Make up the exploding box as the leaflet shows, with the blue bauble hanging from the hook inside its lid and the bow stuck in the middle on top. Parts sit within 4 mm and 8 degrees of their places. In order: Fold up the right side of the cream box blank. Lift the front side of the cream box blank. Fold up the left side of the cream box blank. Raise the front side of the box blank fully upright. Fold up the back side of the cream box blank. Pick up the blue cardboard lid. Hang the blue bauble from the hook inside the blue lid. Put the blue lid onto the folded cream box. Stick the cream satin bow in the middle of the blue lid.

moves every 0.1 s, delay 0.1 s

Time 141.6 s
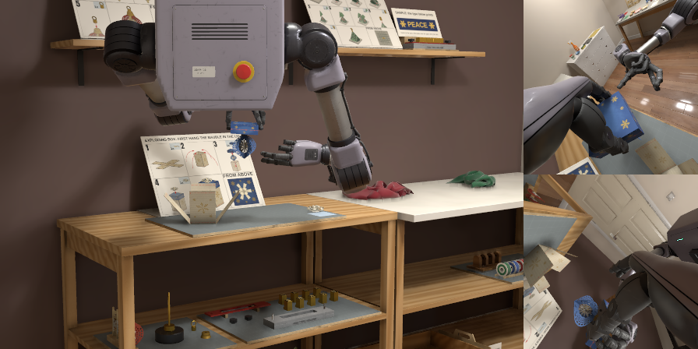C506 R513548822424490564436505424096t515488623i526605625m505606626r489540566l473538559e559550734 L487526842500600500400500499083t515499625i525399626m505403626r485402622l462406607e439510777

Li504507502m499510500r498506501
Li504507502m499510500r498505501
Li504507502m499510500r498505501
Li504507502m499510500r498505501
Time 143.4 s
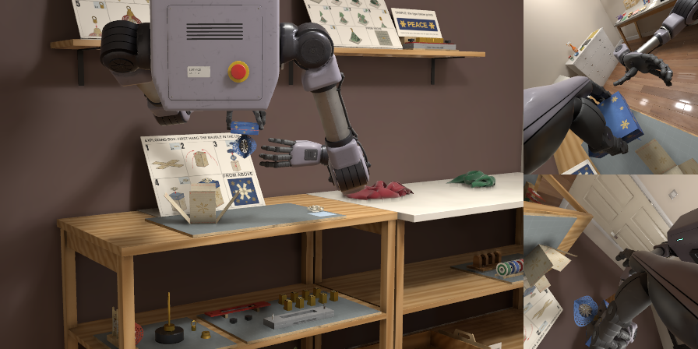C506 R513548821424490564435505424096t515463607i529632605m505633606r482626607l457617590e557550732 L487526842500600500400500500083t515499625i525399626m505402626r485402622l462406607e439510777

R500501501498500500500l499504496 L498500500i504507502m498510500r498505501
R499505503491501499500l499503496 L492500500500498500500i504507502m498510500r498506501
R498508506484501498500 L483501499500497499500i504507502m498510500r498505501
R497509506481502498500 L473502499499495499500t502475499i504507502m498510500r498505501
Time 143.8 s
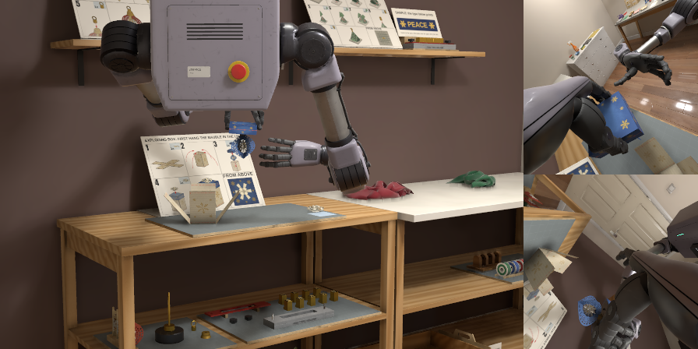C506 R513550822425496566434499425096t515463607i529632605m505634605r481633602l455624584e557550733 L485526842500600500400500498083t515499625i525399626m505402626r485402622l462406607e438511777

R498509506481502498500 L467502499499494499500i504507502m498510500r498505501
R498508506481502498500 L463503499499493499500i504507502m498510500r498505501
R498508506481503498500 L461503498499492499500i504507502m498510500r498504500
R498508506482503499500 L461503499499492499500i504507502m498510500r498504500
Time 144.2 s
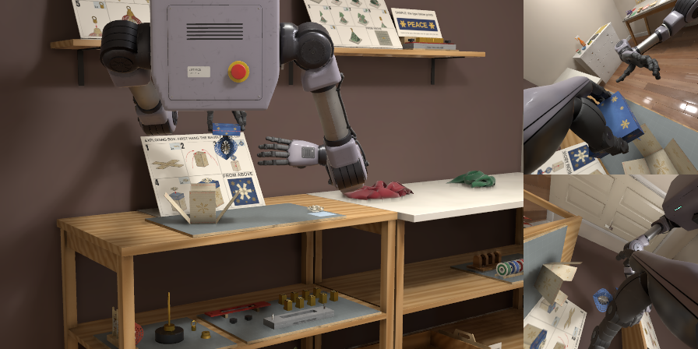C506 R512554825427518566432480430096t515463607i529632605m505634605r481633602l456623585e556549735 L470528841502600500401502488083t515499625i525399626m505403626r485402623l462406607e429517775

R499509505482503499500 L461504499499493498500i504507502m498510500r498504500
R499508505481504499500 L460504499499493498500t501475499i504507502m498510500r498505501
R498507505482504499500 L461504498499492499500i504507502m498510500r498505501
R498507504482504499500 L462504498499492499500i504507502m498510500r498505501
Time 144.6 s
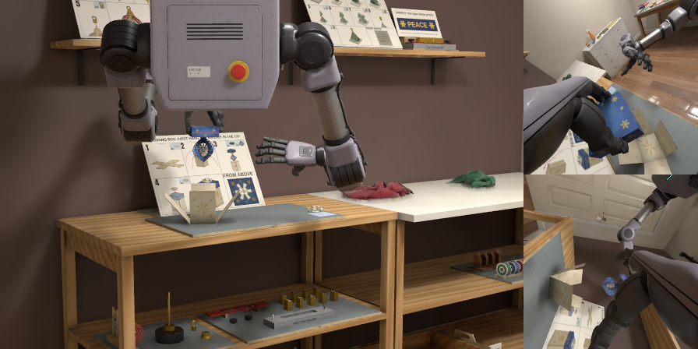C506 R511559827431537562428462442096t515463607i529632605m505634605r481633602l456623585e555549737 L453529840505600499403505477083t515499625i525399626m505402626r485402622l462406607e417522773

R499507505482504500500 L461505499499492499500i504507502m498510500r498505501
R499507504481504500500 L460505499499492499500i504507502m498510500r498505501
R498506504481504500500 L461505499500492499500i504507502m498510500r498504501
R498506505482505500500 L461506498499492499500i504507502m498510500r498504500
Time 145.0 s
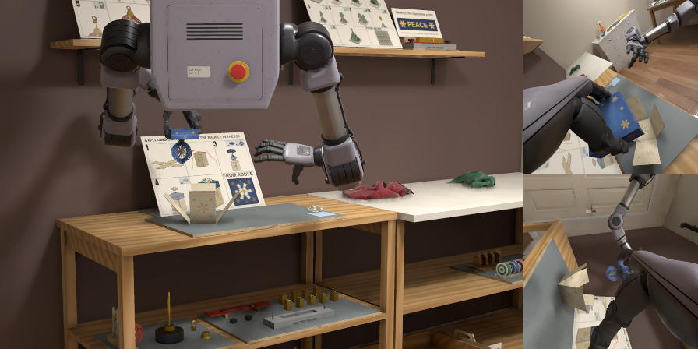C506 R511562829434554553425449459096t515463607i529632605m505634605r481633602l456623585e554548739 L436531839507600499406506465083t515499625i525399626m505402626r485402623l462406607e404525769

R498506504482505500500 L462507498499492499500i504507502m498510500r498504500
R498505504482506500500 L461508499499492499500i504507502m498510500r498504500
R498505504483506501500 L462508499499492499500i504507502m498510500r498505501
R497505504483506501500 L463510499500491499500i504507502m498510500r498505501
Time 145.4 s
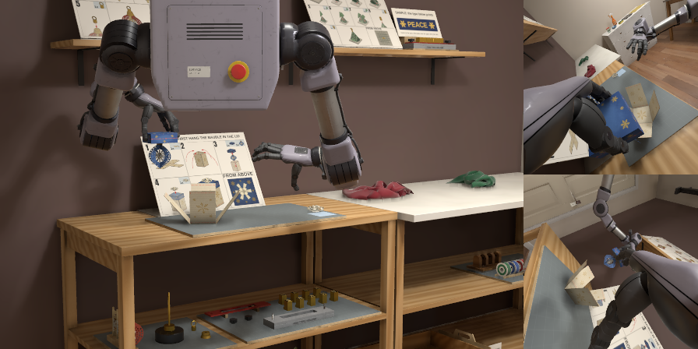C506 R510565830438567542422440481096t515463607i529632605m505634605r481633602l456623585e553547741 L419534839509600499412507454083t515499625i525399626m505402626r485402622l462406607e391526764

R497505504482506501500 L462512498500491500500i504507502m498510500r498505501
R498505505482506502500 L463514498499491500500i504507502m498510500r498505501
R498504505482507502500 L467518498499490500500i504507502m498510500r498504501
R497504504483507502500 L475525499500490501500i504507502m498510500r498504501
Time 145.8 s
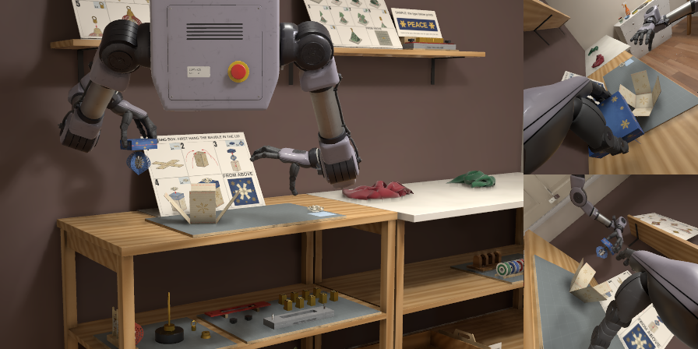C506 R509568832439574528423436505096t515463607i529632605m505634605r481633602l456623585e552547743 L403539838510599499419508442083t515499625i525399626m505403626r485402622l462406607e380526757

R497504504483507502500 L482533499500491502500i504507502m498510500r498504500
R497504505483507502500 L490537499500492502500i504507502m498510500r498504500
R497503506484507502500 L496538500501492503500i504507502m498510500r498504500
R496503505484508503500 L499539500501493505500i504507502m498510500r498505501
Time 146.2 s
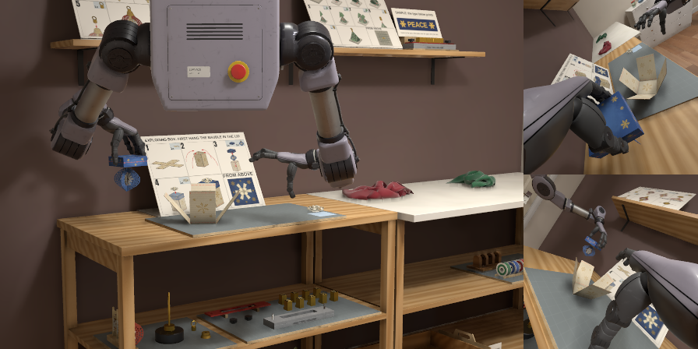C506 R507569833439578514427438529096t515463607i529632605m505634605r481633602l456623585e551546745 L397554838508600500427506432083t515499625i525399626m505402626r485402622l462406607e376530749

R496504505483508503500 L503539500500494506500t500475499i504507502m498510500r498505501
R496504506483508504500 L509537500500496507500i504507502m498510500r498505501
R496503506484508504500 L515532501501497508500i504507502m498510500r498504501
R496503506484508504500 L521523501501498507500i504507502m498510500r498504501
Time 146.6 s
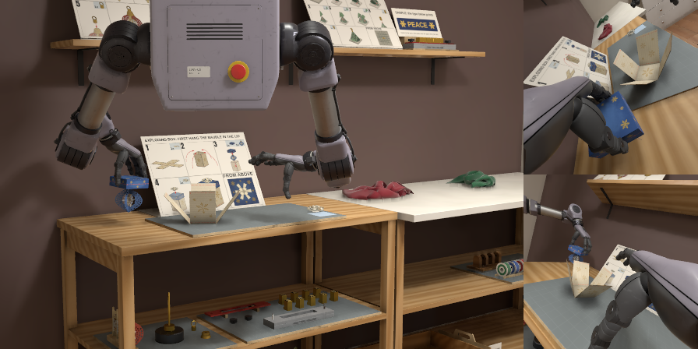C506 R505571835436577501435445553096t515463607i529632605m505634605r481633602l456623585e549546746 L398570838499600500433499426083t515499625i525399626m505402626r485402622l462406607e380536745

R496503506484509504500 L523514501500499505500i504507502m498510500r498504501
R495503507484509504500 L518506502500499503500t501475499i504507502m498510500r498504500
R494504507484509505500 L511502501500500502500i504507502m498510500r498504500
R494504507485509505500 L505500500i504507502m498510500r498504500
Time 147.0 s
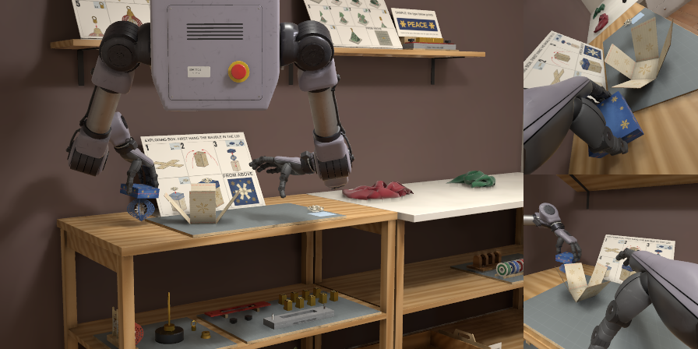C506 R503572838431572491446457573096t515463607i529632605m505634605r481633602l456623585e548545748 L407576838492600501434495425083t515498625i525399626m505402626r485402622l462406607e387541744

R494505507485510505500 L502499500500500500500i504507502m498510500r498505501
R494506506485510506500 Lt502475499i504507502m498510500r498505501
R494506506485510507500 Li504507502m498510500r498505501
R494506507486509507500 Li504507502m498510500r498505501
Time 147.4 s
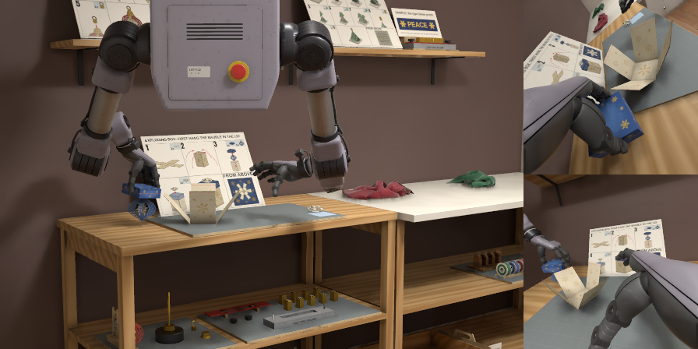C506 R500574840423563486461472588096t515463607i529632605m505634605r481633602l456623585e546545749 L407576838491600501434495425083t515499625i525399626m505402626r485402622l462406607e388541744

R493507507486510506500 Li504507502m498510500r498504501
R492508507487511507500 Li504507502m498510500r498504500
R492511506487511508500 Li504507502m498510500r498504500
R491514505488511508500 Li504507502m498510500r498504500
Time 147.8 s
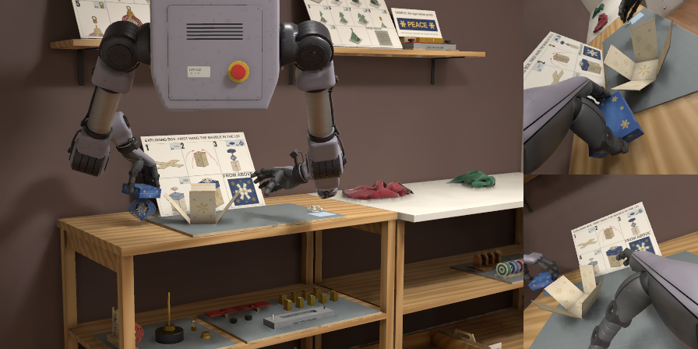C506 R497577843415551486478488597096t515463607i529632605m505634605r481633602l456623585e543546749 L407575838492600501434495425083t515498625i525399626m505402626r485402622l462406607e388541744

R490516504489511508500 Li504508502m498510500r498505501
R491515502492509507500t500499499 Li504508502m498510500r498505501
R493513500495507505500 Li504508502m498510500r498505501
R497507500498504502500 L500500500i504507502m498510500r498505501
